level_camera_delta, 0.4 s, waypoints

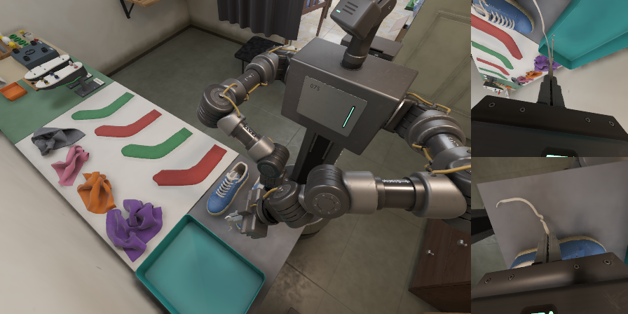R 123 829 327, 13 99 -8, -51 -1 -86, 1. L -31 601 203, -63 76 12, -20 -1 -98, 1. Base. Camera 920, -4 83 56, 100 4 0

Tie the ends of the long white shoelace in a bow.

R501446515477496457499 L519494498500501498499 B500500500
